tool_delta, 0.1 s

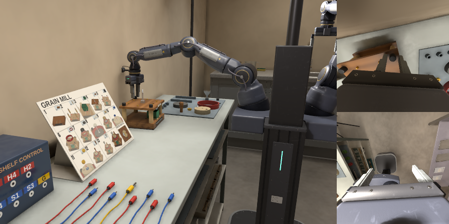R 878 75 1611, 0 100 0, 94 0 -35, 110. L -193 338 1593, 0 100 0, 57 0 82, 32. Base. Camera 474, 0 27 96, 100 0 0

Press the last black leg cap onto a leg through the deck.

R500500500 L496510482500500500504 B500500500
